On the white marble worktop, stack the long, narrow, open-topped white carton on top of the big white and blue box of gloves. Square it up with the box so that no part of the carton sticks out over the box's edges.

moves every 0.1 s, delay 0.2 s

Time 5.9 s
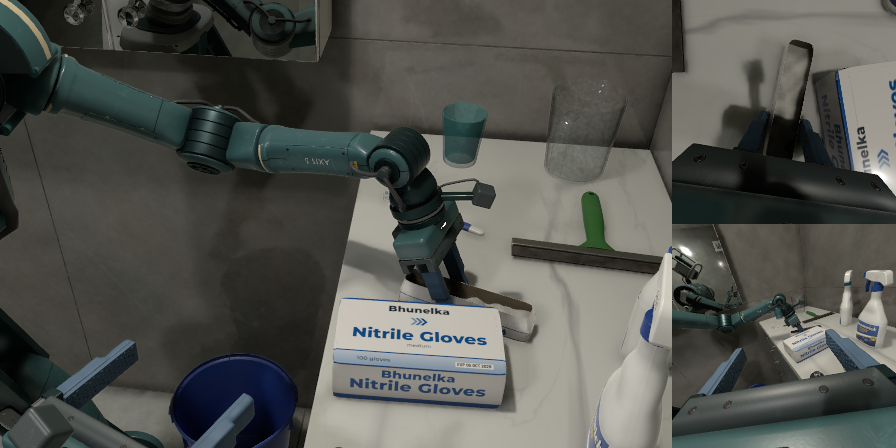C537 R474614350552507585586498448110e391661311 L545666433539590480455500411042e459632479

hold
hold
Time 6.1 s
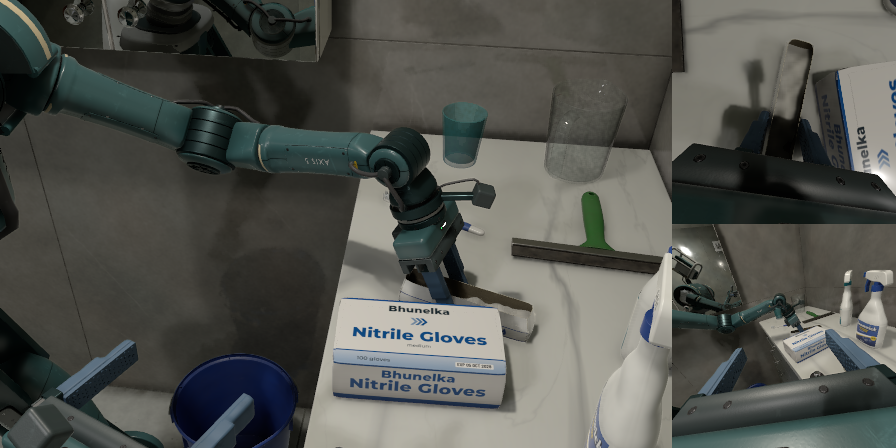C537 R474614350552507585586498448110e391661311 L545666433539590480455500411041e459632479

hold
L500489500
L500477500500499500500
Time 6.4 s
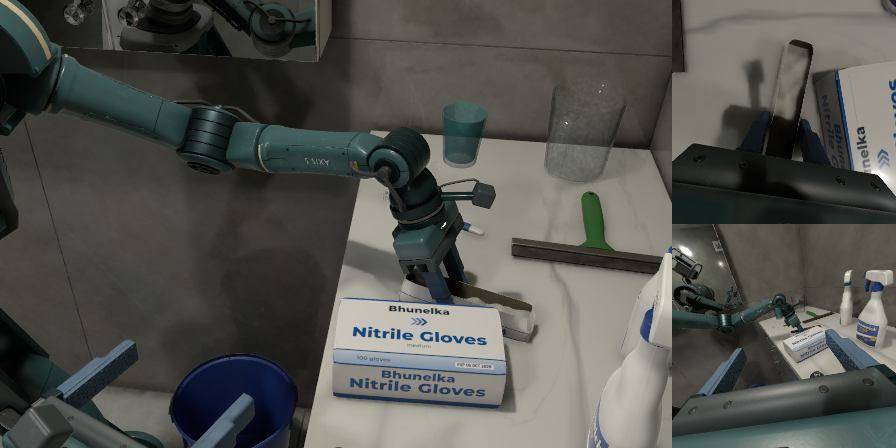C537 R474614350552507585586498448110e391661311 L545666433539590480455500411041e459632479

L500464499500496500500
L497457496500492500500
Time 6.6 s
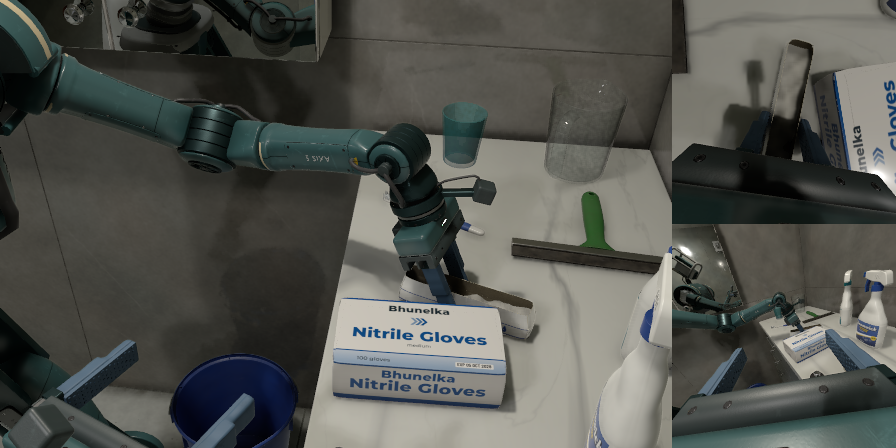C537 R474614350552507585586498448110e391661311 L545661433539590481455500411041e460630480

L491454486500489500500e508488490
L484459476500487500500e507491485
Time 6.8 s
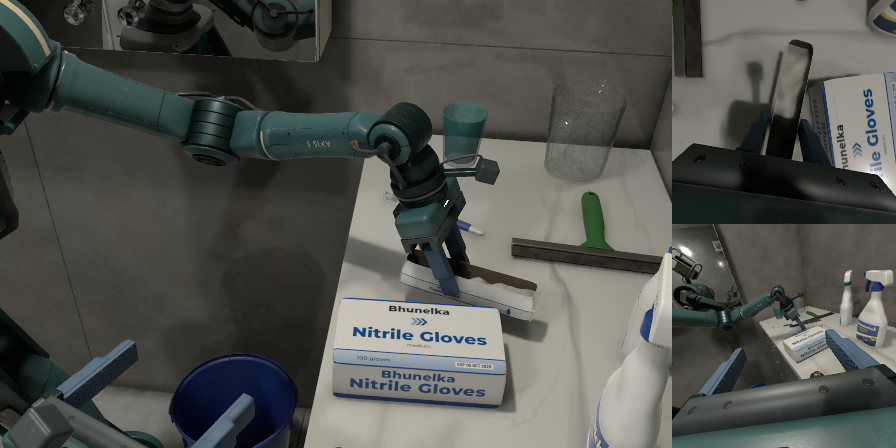C537 R474614350552507585586498448110e391661311 L544650431541590484462500407041e462627479

L477474466500487499500e507490487
L472490461500487499500e506490491
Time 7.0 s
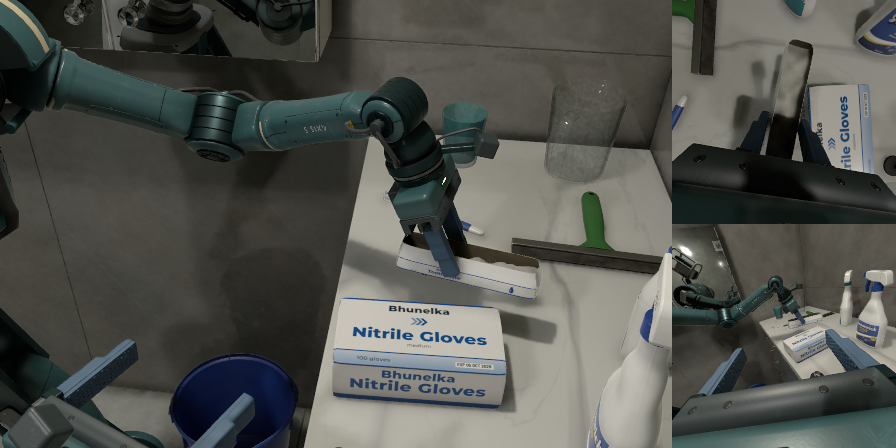C537 R474614350552507585586498448110e391661311 L541643427542590486469500405041e463625476

L472500462500488500500e506489491
L476505467500489500500e506489490
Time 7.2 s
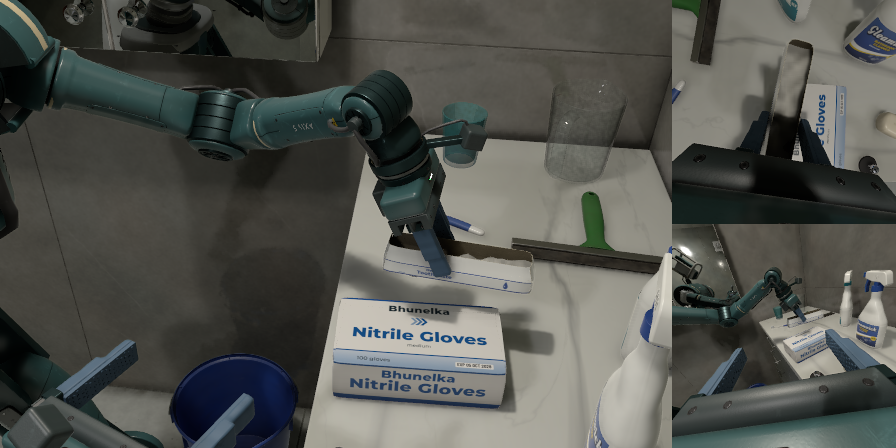C537 R474613350552507585586497448110e391660311 L535641418544590491479500402041e465623474

L483507475500493500500e504492493
L488508484e502498494
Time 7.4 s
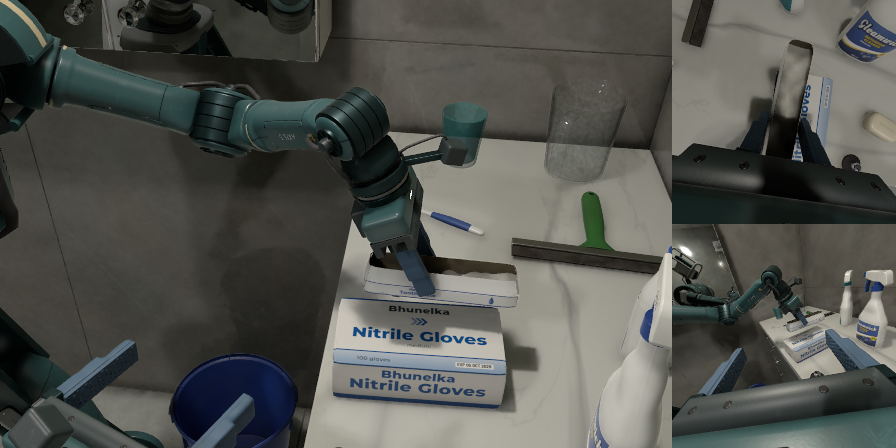C537 R474614350552507585586498448110e391660311 L528642409544590495488500401041e466620472

L494505493
hold
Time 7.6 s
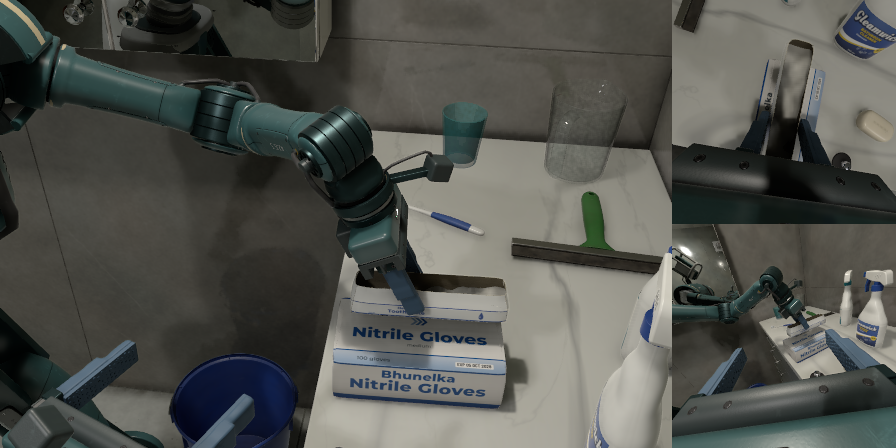C537 R474614350552507585586498448110e391661311 L526644407544590496490501401041e466620470

hold
L499507499499499500500
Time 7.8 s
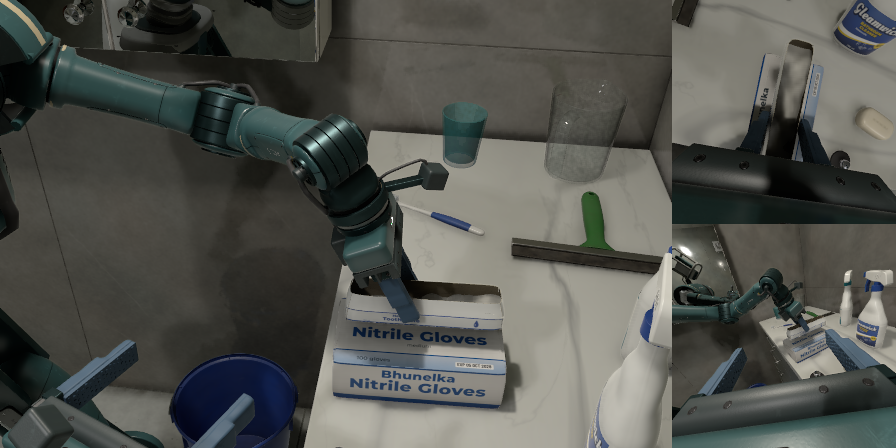C537 R474613350552507585586498448110e391661311 L526644407544590496489500401041e466620470

L498515498
L499516498
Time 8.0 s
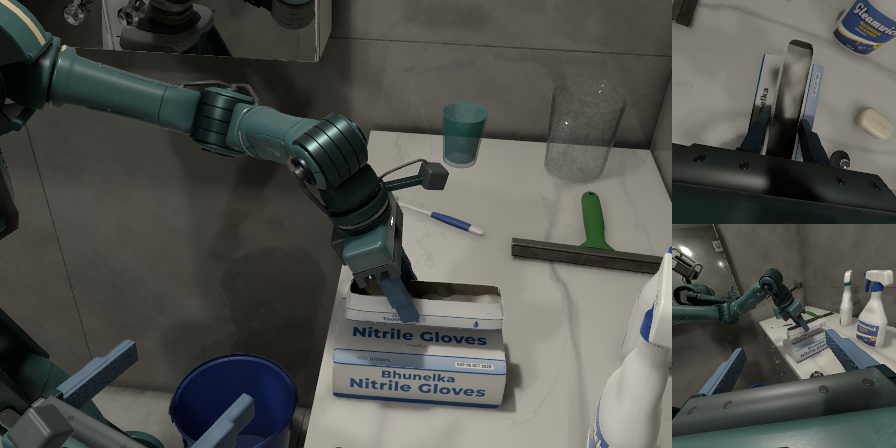C537 R474613350552507585586498448110e391661311 L526645406544590495490500400041e466620470

L500511499
L499507500
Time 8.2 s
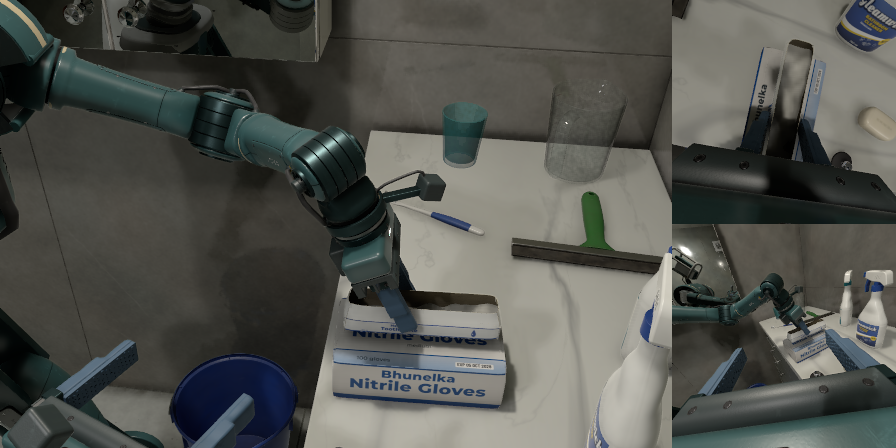C537 R474614350552507585586498448110e391661311 L526649406544590495490500400041e465622470

L499505500500500501500
L500503500
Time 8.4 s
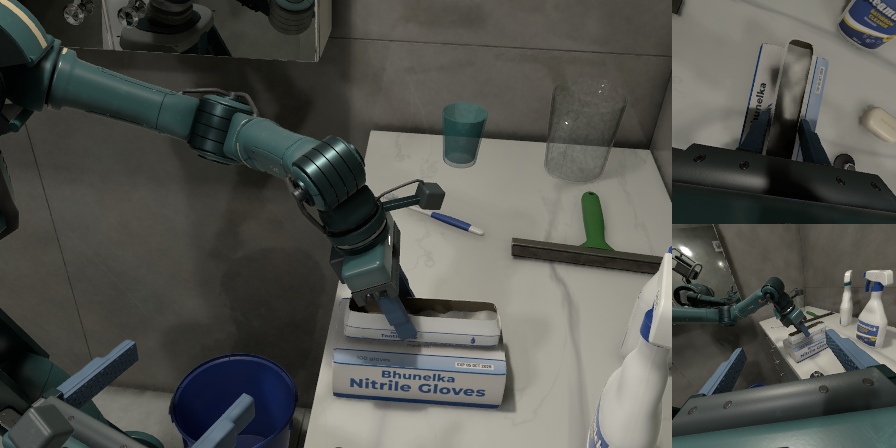C537 R474614350552507585586498448110e391661311 L525651406544590495490499400041e465623470

hold
hold
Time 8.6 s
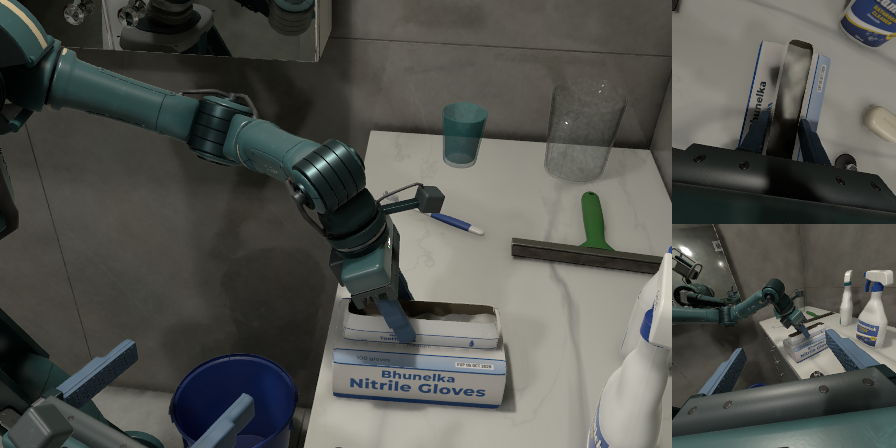C537 R474613350552507585586497448110e391661311 L525651406543590495490499400041e465623470

L500501500500500500528
hold
hold
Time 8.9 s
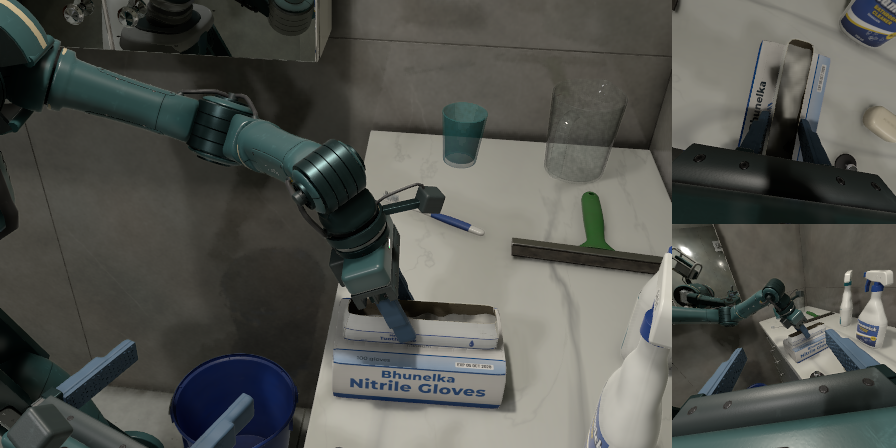C537 R474613350552507585586497448110e391661311 L525651406543590495490499400042e465623470

hold
hold
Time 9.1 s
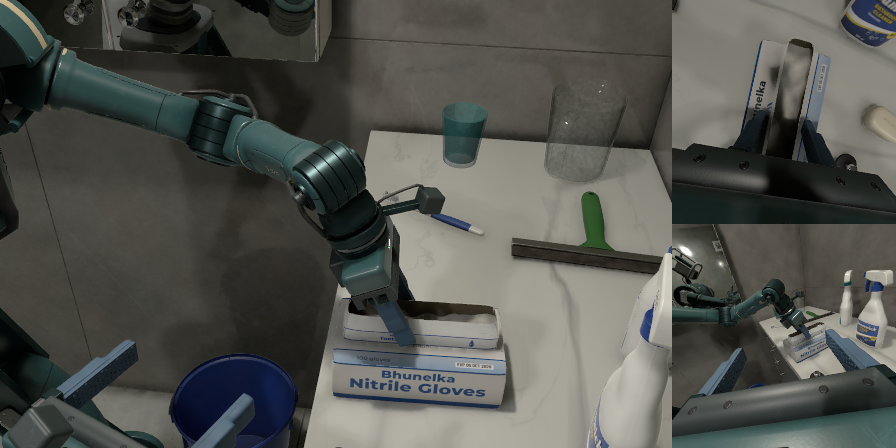C537 R474614350552507585586498448110e391661311 L525651406543590495490499400060e465623470

hold
L499495500
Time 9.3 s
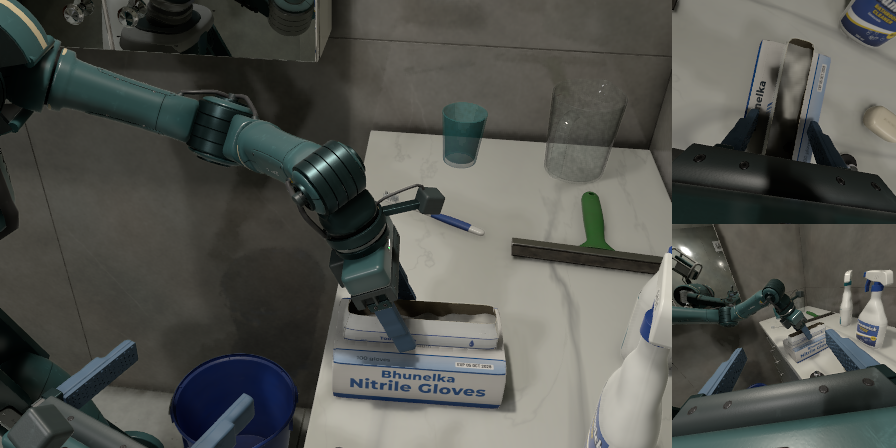C537 R474614350552507585586498448110e391661311 L525651406543590495490499400069e465623470

L496486501
L495473501499500498500
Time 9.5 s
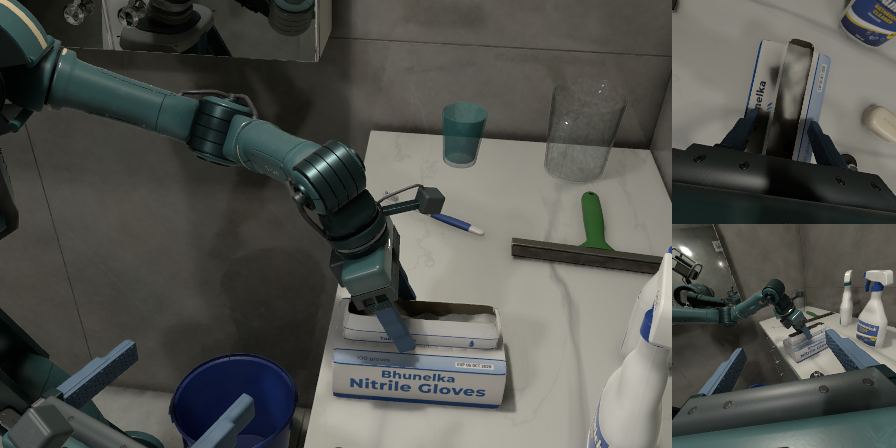C537 R474614350552507585586498448110e391661311 L525651406543590495490499400069e465623470

L494462501499500495500e507478509
L496457501499500492500e508474509
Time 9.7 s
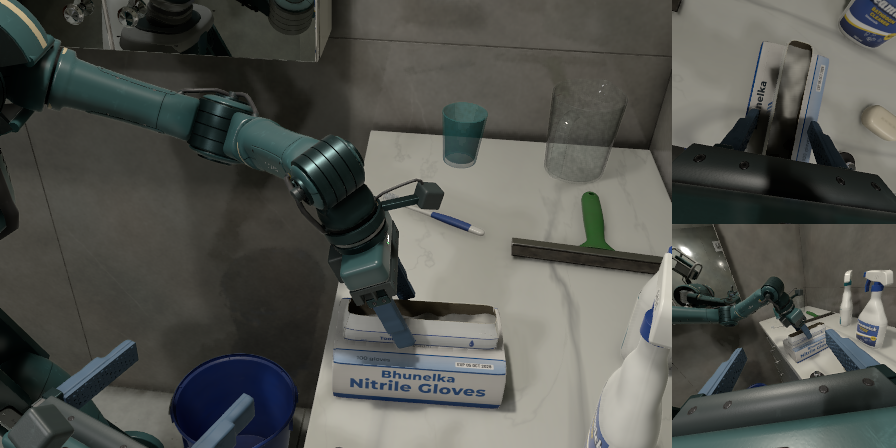C537 R474614350552507585586498448110e391661311 L524645406544590495490499400069e466621471

L499458500500500491500e506477506
L502465499500500493500e506475504
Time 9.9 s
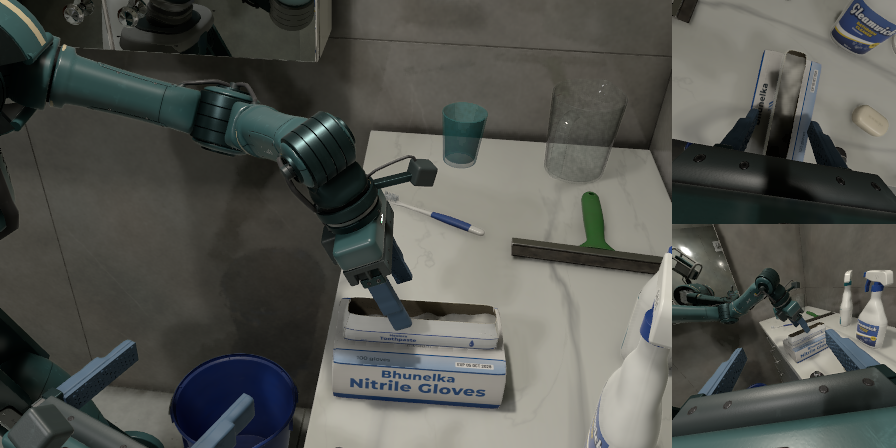C537 R474613350552507585586497448110e391661311 L523636406549587494490499400069e467615473

L504473499e505477502
L503484500499500499500
